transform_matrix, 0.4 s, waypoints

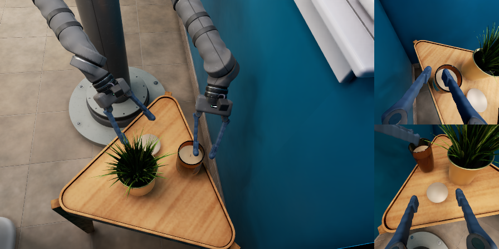R 477 8 552, 60 35 -72, 51 -86 0, 104. L 638 166 600, 64 -37 -67, -49 -87 0, 30. Camera 906 -58 1317, -44 25 -86, 35 93 9
right matrix: 0.622 0.508 0.595 0.477 0.364 -0.861 0.354 0.008 0.693 -0.004 -0.721 0.552; gripper: 0.104
left matrix: 0.584 -0.494 0.644 0.638 -0.333 -0.869 -0.365 0.166 0.740 -0.002 -0.672 0.600; gripper: 0.030

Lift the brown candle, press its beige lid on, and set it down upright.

right matrix: 0.622 0.508 0.595 0.477 0.365 -0.861 0.354 0.008 0.693 -0.003 -0.721 0.552
left matrix: 0.584 -0.494 0.644 0.638 -0.333 -0.869 -0.365 0.166 0.741 -0.001 -0.672 0.621
